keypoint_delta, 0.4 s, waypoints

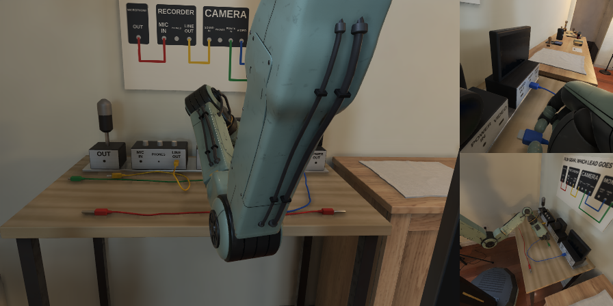R 57 303 880, -3 88 47, 99 -2 10, 6, tips 22 38 129, 24 72 131, 8 54 76, -13 52 67. Base. Camera 1163, 1 30 95, 100 -3 0

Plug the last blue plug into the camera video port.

R514528539524500504513500497t502516492i503483490m500500500r500499500
